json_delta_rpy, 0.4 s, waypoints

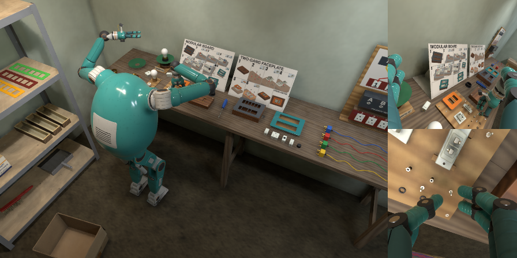R 422 -98 875, 3 -7 -100, 56 -82 8, 19, tips 0 -21 146, 12 15 147, -12 15 147. L 501 281 1193, 64 -76 -7, -70 -62 35, 126, tips 0 75 145, 12 -74 147, -12 -74 147. Base. Camera -862 -991 2171, 58 35 -73, 51 -86 0

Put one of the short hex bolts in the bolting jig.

{"right": {"grip": 0.01, "thumb": {"thumb_x": 0.0, "thumb_y": 13.1, "thumb_z": -4.8}, "index": {"index_x": 0.0, "index_y": -9.4, "index_z": -3.4}, "middle": {"middle_x": 0.0, "middle_y": -9.4, "middle_z": -3.4}}, "left": {"position": {"x": 0.0, "y": 0.3, "z": 0.0}}, "base": {"forward": -0.2, "left": -0.2, "turn_left": 0.0}}
